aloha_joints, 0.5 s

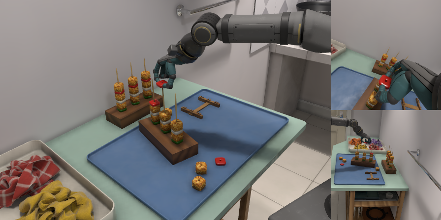R joints -2 17 32 80 -17 44 43, 533 267 200, 0 34 -94, 100 1 0, 14, tips 14 21 91, 15 56 92, 5 38 53. Torso joints 384. Base. Camera -141 634 578, 75 -42 -51, -51 -86 -5
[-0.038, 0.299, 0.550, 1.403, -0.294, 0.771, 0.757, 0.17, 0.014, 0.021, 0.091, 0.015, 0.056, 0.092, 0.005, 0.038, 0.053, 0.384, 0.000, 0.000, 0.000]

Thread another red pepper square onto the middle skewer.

[-0.036, 0.294, 0.536, 1.502, -0.306, 0.674, 0.777, 0.00, 0.015, 0.028, 0.088, 0.016, 0.045, 0.087, 0.005, 0.038, 0.053, 0.384, 0.000, 0.000, 0.000]
